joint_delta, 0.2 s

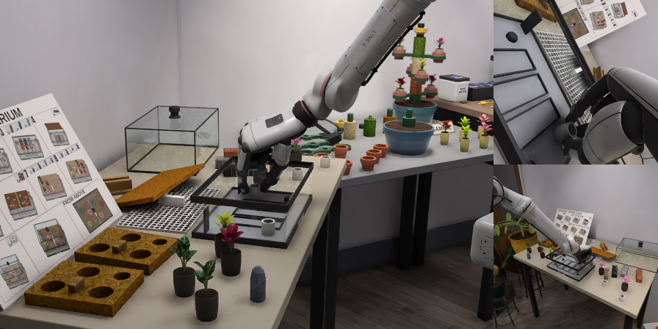R joints -3 40 100 89 29 -155, 750 137 40, 34 -6 -94, 53 84 14, 4, tips 21 45 176, 31 88 180, 8 52 100, -13 48 93, -28 48 86. Torso joints 514. Base. Camera -283 1081 526, 71 -63 -30, -66 -75 0

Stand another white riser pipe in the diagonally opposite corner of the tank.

R500500500500500500509t501492500i500504500m500500500r499500501l501500500
